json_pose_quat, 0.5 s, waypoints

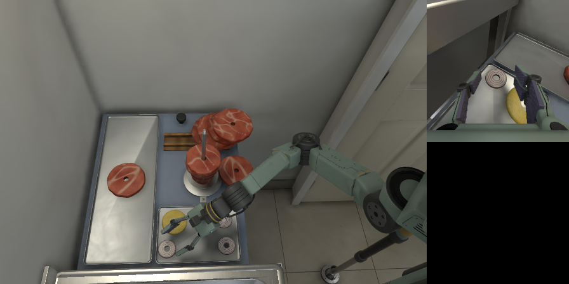R 645 414 61, 31 76 -57, 95 -28 15, 66. Base. Camera 388 591 1089, 33 -43 -84, -75 -66 4
{"arm": {"position": [0.645, 0.414, 0.061], "rotation": [0.222, -0.687, -0.559, -0.407], "gripper": 0.066}, "base": [0.000, 0.000, 0.000]}

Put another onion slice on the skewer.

{"arm": {"position": [0.654, 0.435, 0.030]}}
